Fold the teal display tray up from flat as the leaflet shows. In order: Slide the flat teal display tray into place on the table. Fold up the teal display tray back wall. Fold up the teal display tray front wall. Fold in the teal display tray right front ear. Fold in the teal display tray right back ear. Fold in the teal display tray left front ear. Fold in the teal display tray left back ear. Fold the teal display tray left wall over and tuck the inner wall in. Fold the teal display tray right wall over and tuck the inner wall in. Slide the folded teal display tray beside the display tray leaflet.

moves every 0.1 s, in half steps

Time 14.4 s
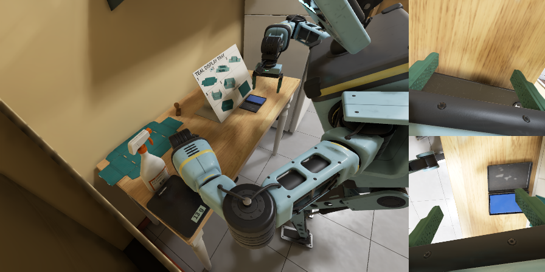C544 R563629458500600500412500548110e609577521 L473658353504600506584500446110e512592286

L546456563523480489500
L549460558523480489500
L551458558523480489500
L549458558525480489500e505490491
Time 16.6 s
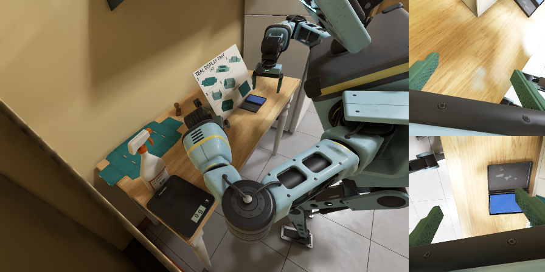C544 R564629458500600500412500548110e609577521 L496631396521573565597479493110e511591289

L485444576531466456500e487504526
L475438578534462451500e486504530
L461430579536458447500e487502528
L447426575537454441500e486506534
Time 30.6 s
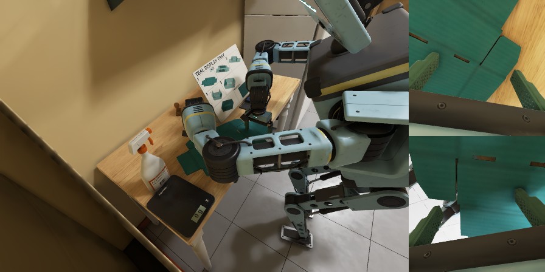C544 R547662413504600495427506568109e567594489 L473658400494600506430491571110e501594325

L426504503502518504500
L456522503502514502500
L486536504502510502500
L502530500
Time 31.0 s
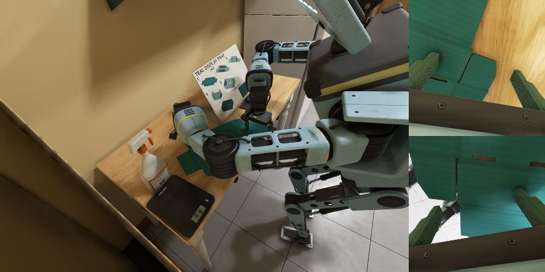C544 R547662413504600495427506568109e567594489 L463662401493599508438490578110e501596329

R500506504 L507510493500498500500
R499506512500498498500 L516508482500492500500
R496506521500496496500 L525508471500488500500
R495506525500496496500 L530508466500486500500
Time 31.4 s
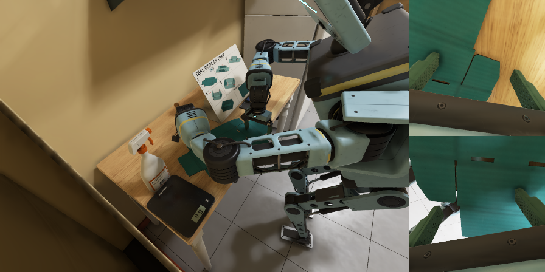C544 R547662415504600496425506566109e568594490 L466663398493599508435489575109e502597324

R495506525500496498500 L530508466500486500500
R495506525498496498500 L530508466500486498500e505494457
R495506527498496496500 L530508464500486498500
R495506527500496496500 L528508464500486500500
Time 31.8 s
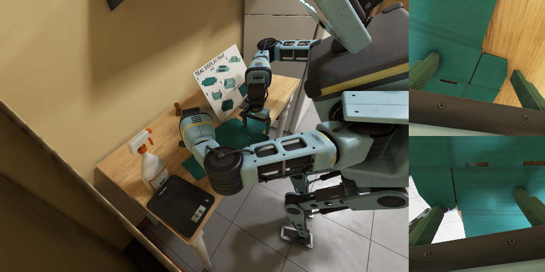C544 R546662419504600495423506563109e571593494 L471663391492599507429490569109e502596316

R497508525500496498500 L526508467500486500500
R498508516 L515508478
R499506508500500496500
hold
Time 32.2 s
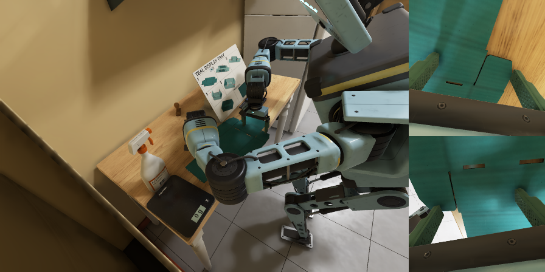C544 R545662422504600496421506561109e572593496 L476663386492599507424490564109e503596311

R500506504
L501506496
R504506501 L513506488
R510506499 L522506483
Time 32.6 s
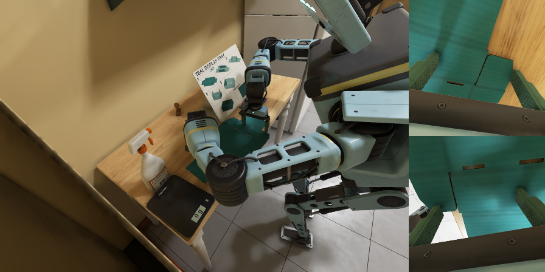C544 R546662422504600496421506561110e572593496 L477663385492599507424490564109e503596310

R510504497 L516506486
R506496497 L507498493
R504474500 L502476496
R499452494500502498500 L502452504500500500500
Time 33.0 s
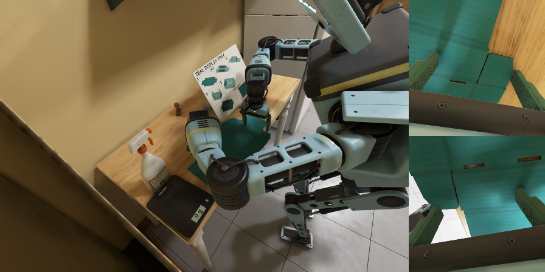C544 R547658422505600496421507561110e572592496 L479659384492599506424490564110e504595307

R493454457502506504500 L512454529495504495500
R488470419507512507500e446474424 L519470556489508489500
R486476401509514509500 L521480570486510486500
R486478405509514511500 L520482566488510487500e490486586
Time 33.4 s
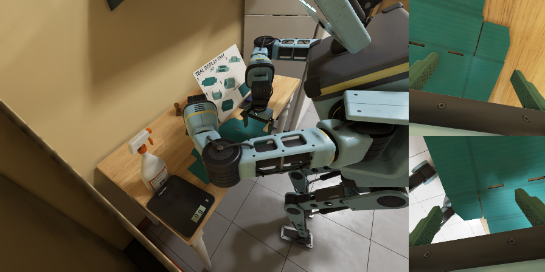C544 R544651405500600501427499568110e563586482 L483653396501600499427501568110e501592320

R493486440 L515490540493506493500
R498496480 L506496513
R498500500500502500500
hold
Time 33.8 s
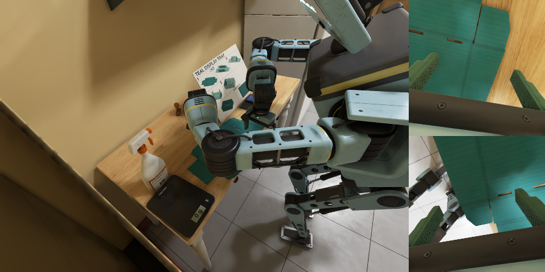C544 R543650400498600503429497570110e559585474 L484652399502600497428504570110e501590327

R500500500
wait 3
R502500500
hold
hold
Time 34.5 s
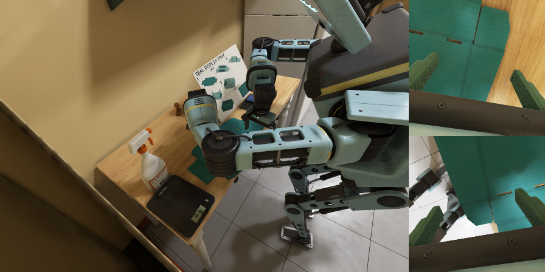C544 R544650400498600503429497570110e559585474 L484652399502600497428504570110e501590326

hold
R501536508500498500500 L498536504
R500568514500496500500 L497566506500498500500
R501566512 L499566506
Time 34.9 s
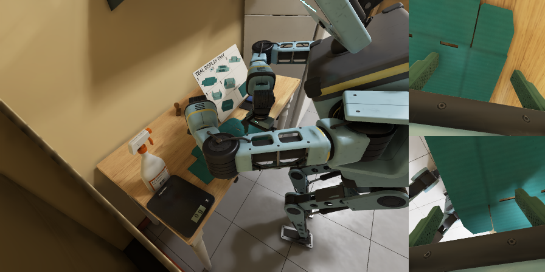C544 R544659402498600503428497569110e559589475 L484661400503600497428504569110e501594328

R500544504500498500494 L498544502500500500494
R498532500 L502534498
R496526502 L504528498
R495522505500500500494 L507526495500500498494
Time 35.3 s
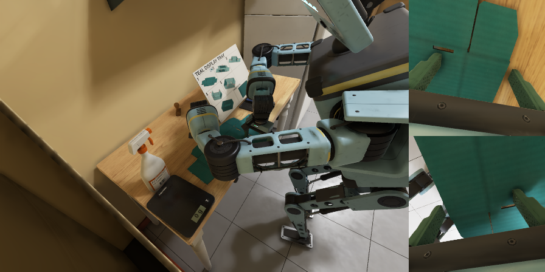C544 R544663402497600503427495568103e560593475 L484665400501600498428503569103e502598328

R495522507 L507526493
R498520502495500495497 L507526495498500498494
R498520502495500495500 L507526495
hold
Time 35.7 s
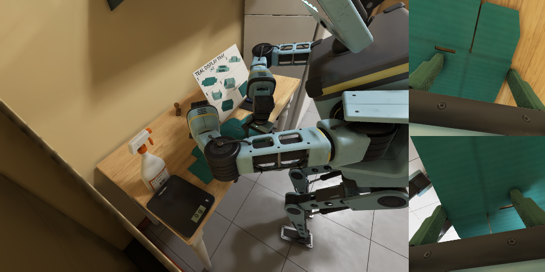C544 R543664403495600504427493568097e560592475 L484665399501600497428503569097e502598328

hold
R500514500495500493494 L504518498500500498494
R502510500 L502512500e500496498
L500510502500500500495
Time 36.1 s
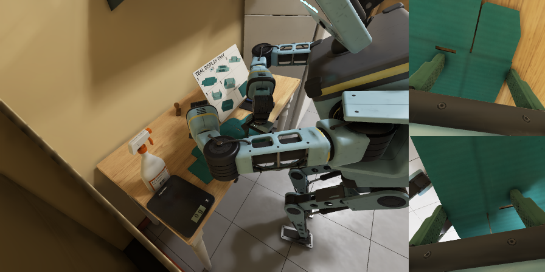C544 R543663402496600504427494569097e560592475 L484665399502600497428503569092e502597328

L500512500
R502516500495500493500 L502518500502500502494
R502520500491500489504 L502522500504500503500
R502516500481500480500 L502518498514500514500
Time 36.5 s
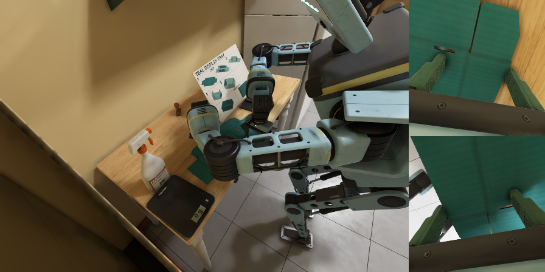C544 R543663402497600503427496569096e560593476 L484665400501600498428502569091e502597327

R500510500472500469500 L502512498523500525500
R500506502467500464500 L503510496530500531500
R499506504465500462500 L503508494530500531504
R497506504467500464504 L505510493530500529500
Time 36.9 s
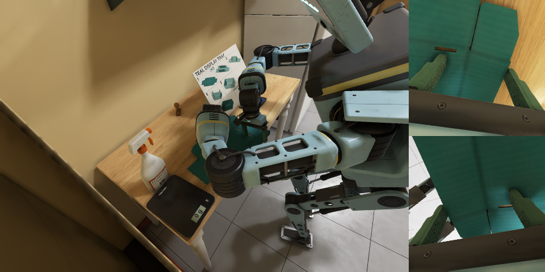C544 R543660403515598485429521567094e564597482 L484661399482597516430476567089e502597315

R497508504470500465504 L505510491527500527504
R497510504472500469504 L505514491525500523504
R499512504477500475504 L505516493518500518500
R502518500491500489504 L501520496507500505500
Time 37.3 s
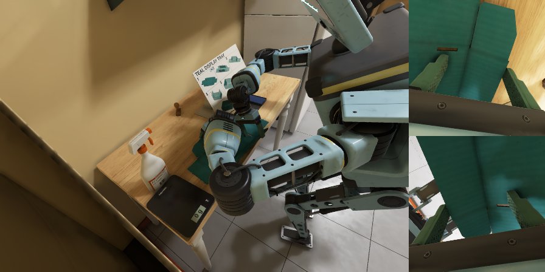C544 R541657404532589469435545561087e566602485 L486658398465588532436453561084e505598305

R506518497504500501514 L496520500493500491514
R507504495514500512500 L494506503482500482505
R507488495516500518500e489460493 L494488503479500478500e487472540
R504488498512502513494 L496486502488500485494
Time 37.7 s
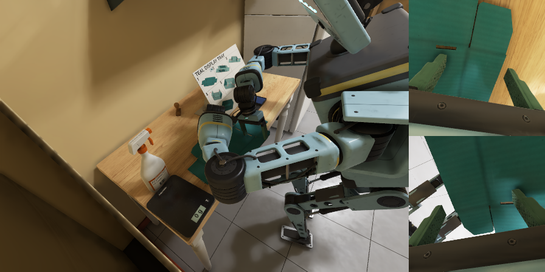C544 R542656403522595479430530565102e565597484 L484657399478595520431470566089e503595311

R504490498
hold
R500500500500500500495 L500500500
hold
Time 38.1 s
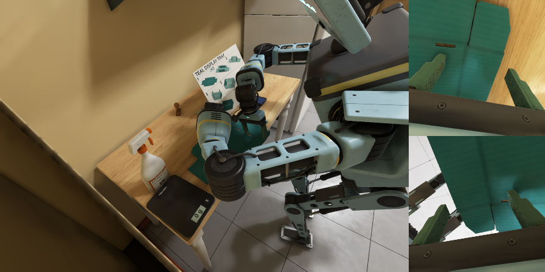C544 R543656403521596480431529566089e564595484 L485657399479596520431471566091e503594312

R500500500
L500500500500500500497
hold
hold
R481498506496500515480 L498496514495502489504
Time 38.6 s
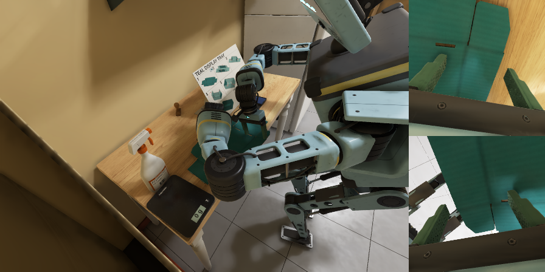C544 R543655403521596480431529566089e564595484 L485657399479596520431471566088e503594312

R461494513491502529460 L497490529491502475500
R456492517488504536460 L500492536490502469500
R456494516488504536465 L504504532490502469500
R455504508490502535500 L511514525492502469500
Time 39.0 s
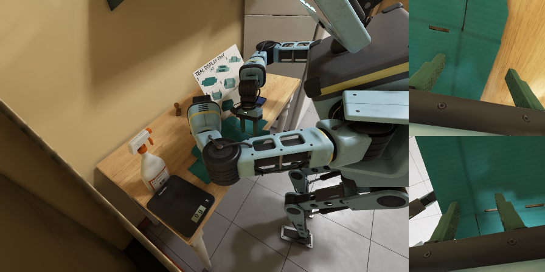C544 R535654406500596473427518566054e569595491 L484656405496599514428488568092e501594323

R456514501490502535500 L517522520492502471500
R461524497488504536500 L520526514490502471500
R469530496490504533500 L519526510491502473500
R482534498494502521500 L513518505496500482500
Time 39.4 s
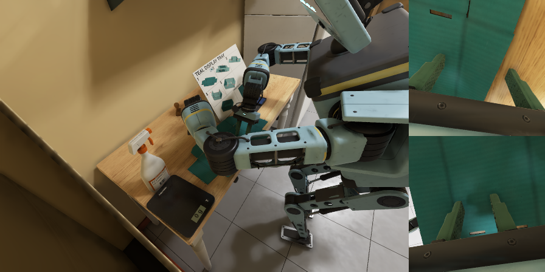C544 R525658406472590466425502566040e573600495 L489661409521598506429511569092e502598333

R496534497 L506506499499500494500
R500532498 L509502491
R502530500500500500500 L516500484e498492480
R502532500 L514492484
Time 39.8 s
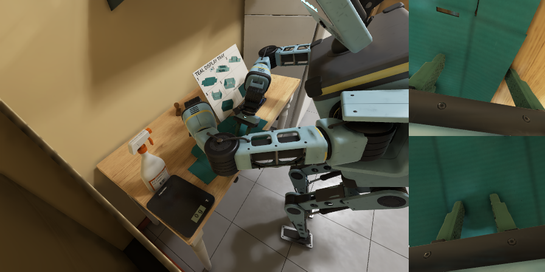C544 R525661406468588464425500566040e574603495 L492662407524597506429513569092e502599332

L507480489
L508474487
L514470482
L521470477500498502500
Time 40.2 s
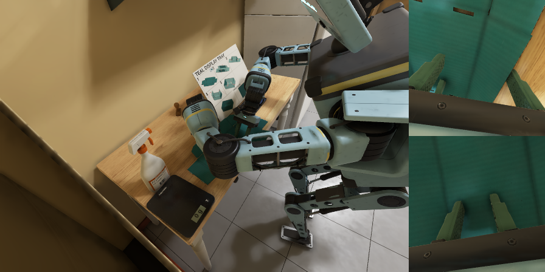C544 R525661406468587464425500566040e574603495 L494656405523597506429513569094e501596328

L529476470503498506500
L539488459509498511500
L550502450514496514500
L554518447
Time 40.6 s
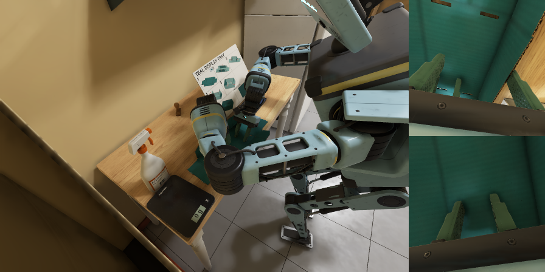C544 R525661405468587464425500566040e574603495 L500652399516598513427503568094e503595313

L547526456e510504452
L531526470498500498500
L514514486498500498472
L491474507
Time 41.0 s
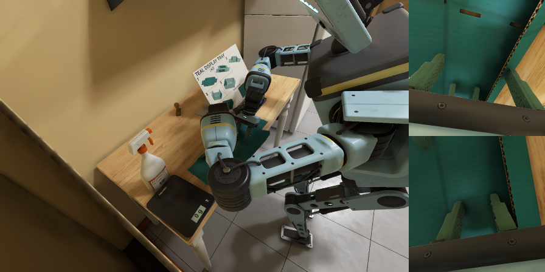C544 R525661405468587464425500566040e574603496 L509656391512598516426498568093e504595306

R502528500 L471442524498500496460
R502506500e496492497 L465462530498500498464
R504480498502502496530e492478497 L471506526500500498500
R515458488502502500500 L484552514
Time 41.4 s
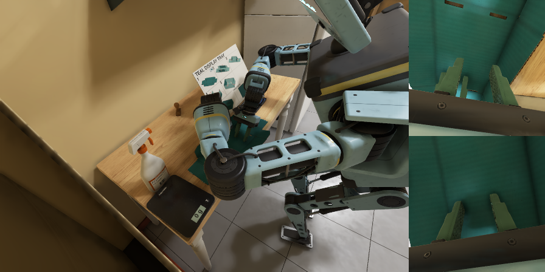C544 R525661405469588465425500566040e573601495 L503649396514598515426500568041e503593312

R527448477505504505540 L495578505
R542460465507506507536 L500572500e503528508
R553478455509506509500 L500552500
R551498459509506509500 L500536500
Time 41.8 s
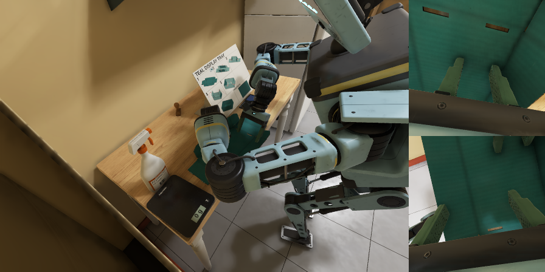C544 R533652398463588470428493569092e569598491 L502664397514598515426500568040e503599313

R540518467507506507500 L500528500
R518540486504504503500 L500530500
R498552500e501526492
R493536505500500500500
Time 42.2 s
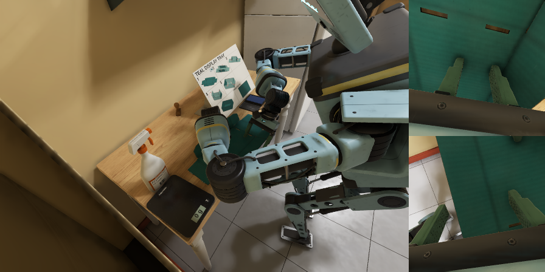C544 R539658394459588474430488571092e567603485 L502664397514598515426500568040e503600314

hold
R496502502
hold
hold
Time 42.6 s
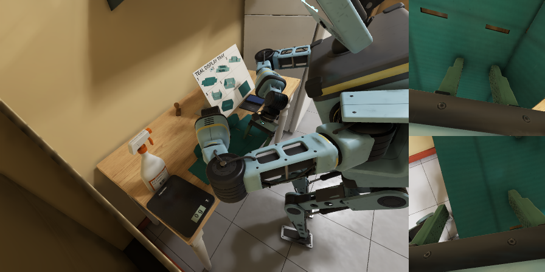C544 R538660394459587474430488571092e567603486 L502664397514598515426500568040e503599314

hold
hold
R494502503
hold
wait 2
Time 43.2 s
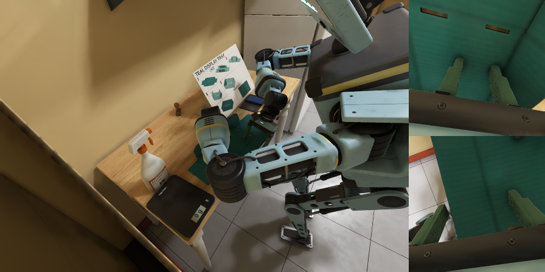C544 R538660395459587474430488571092e567603486 L502664397514598515426500568040e503599314

R487502508
R480500515
R480488515
R483478512
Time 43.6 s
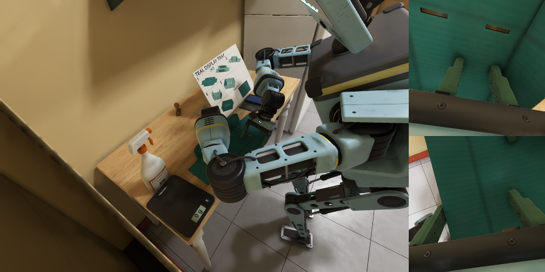C544 R536659396459587474430489570093e568602487 L502664397514598515426500568040e503600314

R482474514
R478472519
R473472523498500498500
R465474528495496495500
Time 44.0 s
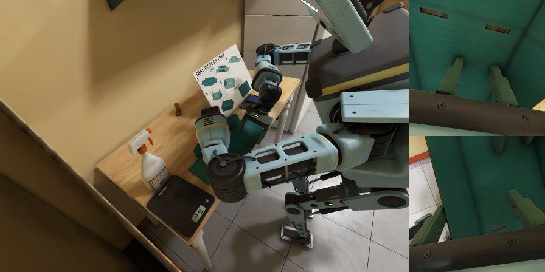C544 R532653399460588473429490570093e569598490 L502664397514598515426500568040e503600314

R450486538491492489500e520478532
R439498546488492485500e522486532
R438512550491496491500e519502522
R447522543e514508514
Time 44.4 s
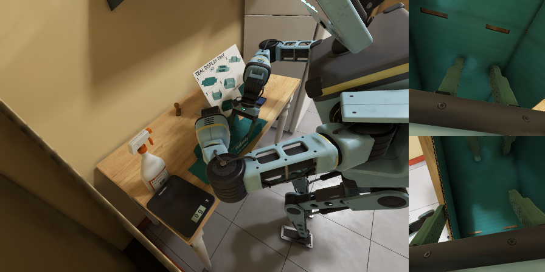C544 R524651406469589465425500567093e573595496 L502664397513598515426500568040e503600314

R461524531
R480512517502500498491
R505474505508500487500
R524440501515500476462
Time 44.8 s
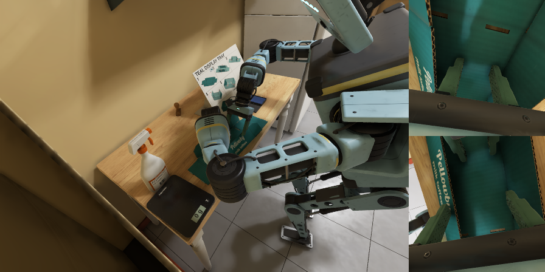C544 R519651411473590466425503566084e573594496 L502664397513598515426500568040e503599314

R556446495517498472500
R582472498518496470460
R595490500518496468461e491470489
R597496500518498466460e491476489
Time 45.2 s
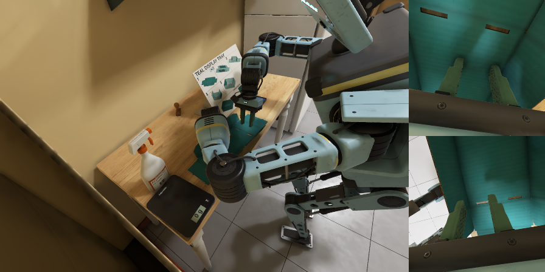C544 R533643410492597476425510566034e570585494 L502664397514598515426500568040e503600314

R597504500516498466500e490488487
R597514500516496466500e488498481
R595526501518496466500
R587532499516498470500
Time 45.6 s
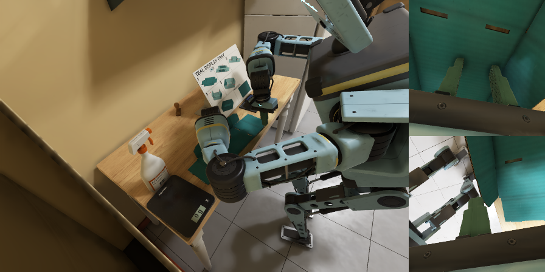C544 R554645410516598488428520566000e568585490 L502664397514598515426500568040e503599314

R552522500510498481500
hold
hold
hold
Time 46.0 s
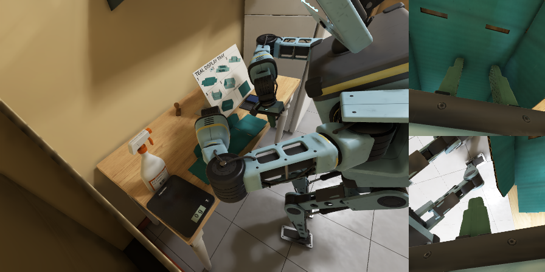C544 R564649410527596494430524567000e566586488 L502664397514598515426500568040e503599314

R496548502
R491586509500500502500
R462564535502500514500
R429520559506498530500
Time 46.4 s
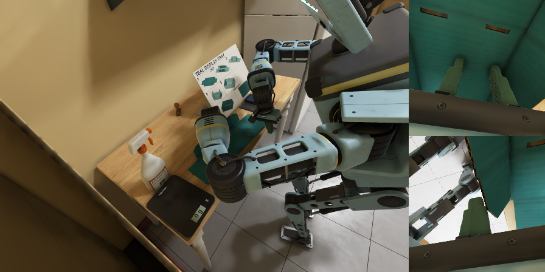C544 R560660413523597495429521567000e568592490 L502664397514598515426500568040e503599314

R408490552508498535500e513462523
R401480528508498533500e498462500
R405486494505500522500e481480474
R415502462e465502448
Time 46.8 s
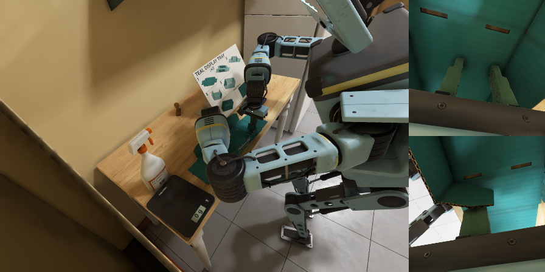C544 R541657419501600500426501567000e568586490 L502664397513598515426500568040e503600314

R438516437e460514432
R461524426e463520430
R483520446e476514449
R491506477
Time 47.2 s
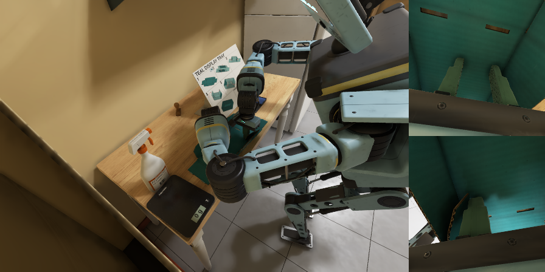C544 R532661406501600500426500567000e560589476 L502664397514598515426500568040e503600314

R482468514504500503500
R469434540511498505500
R467426562513498504500
R473440580515500504500
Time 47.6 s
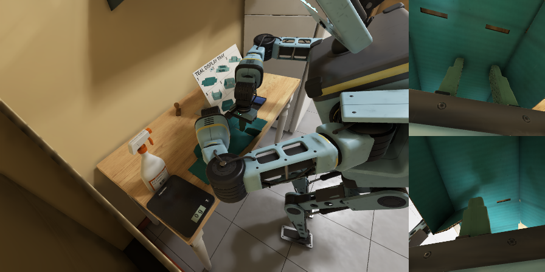C544 R527650413497600507425494566000e561582479 L502664397514598515426500568040e503600314

R477462593515500504500
R476484600514498502500
R476498604514498502500
R474506604515500504500
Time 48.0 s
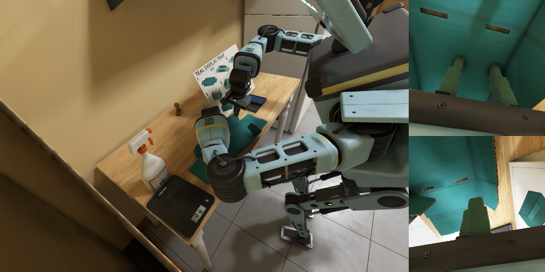C544 R522644434494598517425484564000e567577489 L502664397514598515426500568040e503600314

R470520598515500504500
R466536587513500504500e517506524
R480570551508500503500e503526508
R499590510502500500500e494544497
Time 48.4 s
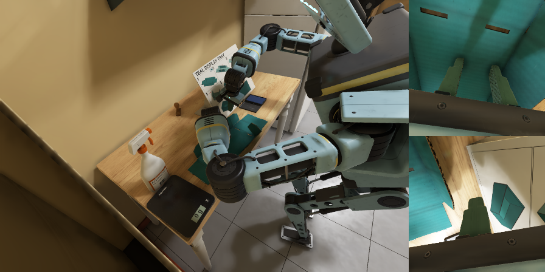C544 R517650451491596525426477563000e571579494 L502664397513598515426500568040e503600314

R535564470485500496500
R561520440473502491500
R559490418466502488500
R537482407466502488500
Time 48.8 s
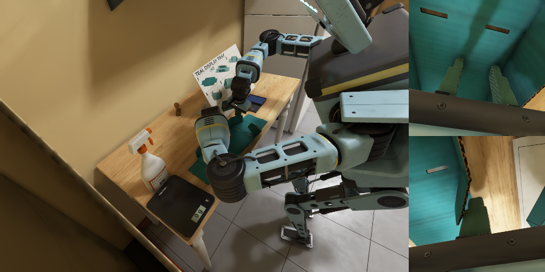C544 R528659440497600510425492566000e572585496 L502664397513598515426500568040e503600314

R501488407479502493500
R469502413492500497500
R441516433
R428524456e462514434
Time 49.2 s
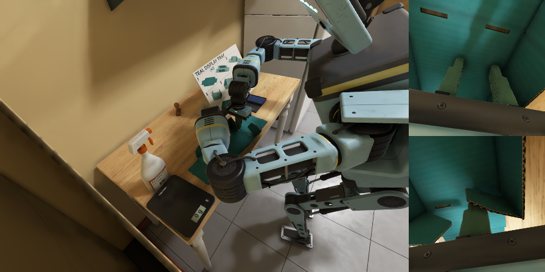C544 R523659422500600500425500567000e565589486 L502664397513598515426500568040e503600314

R445520480
R475510491498500502507
R505496475487500512500
R526486452477500523536
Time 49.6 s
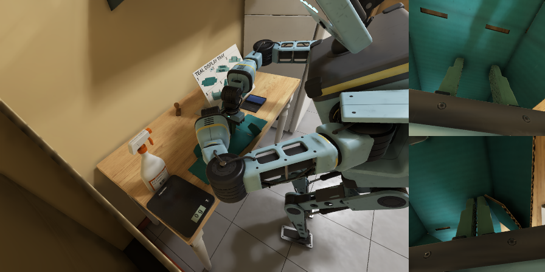C544 R517660417497600496425500567004e562590481 L502664397514598515426500568040e503600314

R542490449471500526500
R545500454471500526522
R529514472473500523500
R511524489476500519500
